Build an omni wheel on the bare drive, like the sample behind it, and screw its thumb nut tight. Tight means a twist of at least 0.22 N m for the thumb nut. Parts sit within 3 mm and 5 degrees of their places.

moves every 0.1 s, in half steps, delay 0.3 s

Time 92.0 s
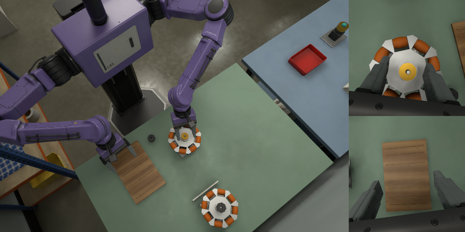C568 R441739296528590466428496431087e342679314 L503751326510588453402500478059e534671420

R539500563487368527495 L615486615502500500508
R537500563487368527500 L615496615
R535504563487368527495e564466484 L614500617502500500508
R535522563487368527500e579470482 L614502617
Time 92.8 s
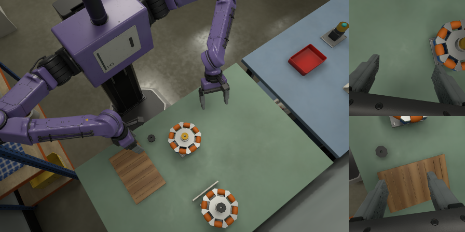C568 R452741316527596495558479421068e356670310 L536739358511588453402500479091e542673465

R528642554489374527500 L522502521
R523622545489392521500
R516594534492418515500
R509556521495450509500
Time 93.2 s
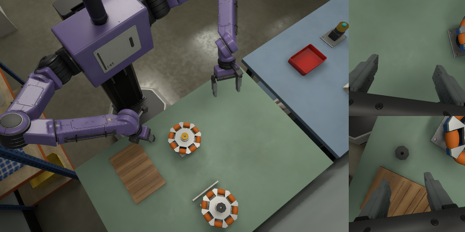C568 R457756325512599502598489483058e376668307 L548739371510588454402500479094e540681480

hold
R501510504
hold
hold
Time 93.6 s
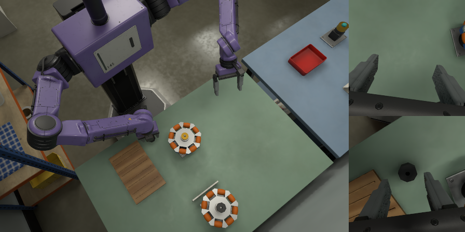C568 R461773331500600501594500533058e394673307 L549739372510588454402500478094e540681481

hold
R500506500
R500516500
R500532500
R498542502
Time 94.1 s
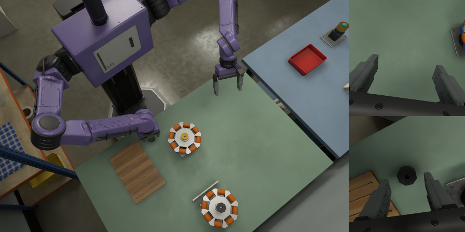C568 R461775332499600500593500537058e396673307 L549739372510588454402500478094e540681481

R498542502500498500500
R500534502
R500522502
hold
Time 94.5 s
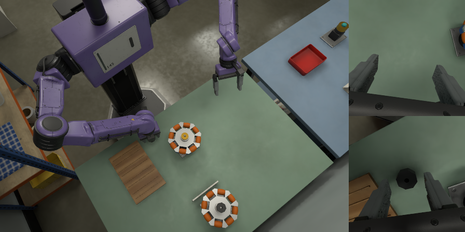C568 R461779332499600500593500537058e397675307 L549739372510588454402500478094e540681481

hold
R500500500500500498464
hold
hold
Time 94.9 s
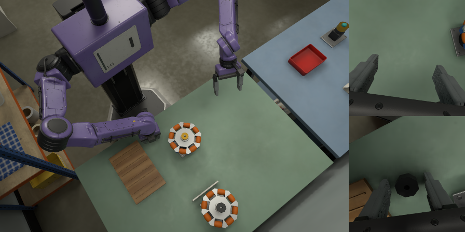C568 R461783332499600500593500538058e399678307 L549739372510588454402500478094e540681481

hold
hold
hold
R500482500
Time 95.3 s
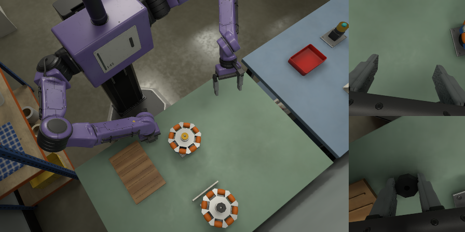C568 R461783332500600500593500538036e398678307 L549739372510588454402500478094e540681481

R502458498
R514420498500494500500
R533390496500488500500
R562376492500478502500
R586376488500468502500
